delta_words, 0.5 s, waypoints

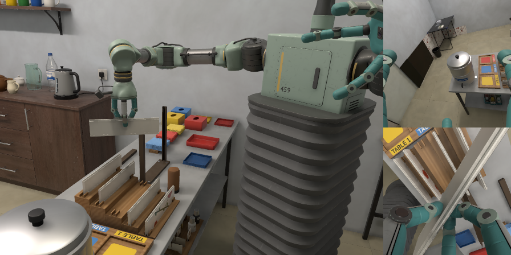R -222 352 1001, 0 100 2, -18 -2 98, 3, tips 0 -14 145, 6 5 143, -3 5 144. L 239 38 534, -96 29 -4, -9 -15 98, 142, tips 0 82 147, 71 -41 147, -71 -41 147. Base. Camera 694, 1 34 94, 100 -4 0

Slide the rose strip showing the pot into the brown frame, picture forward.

R right 17 up 32 away 73 tipaway 1 cw 45 tipleft 1 open 45t500536471i464478458m537475453 L right 0 tipaway 0 B500500500
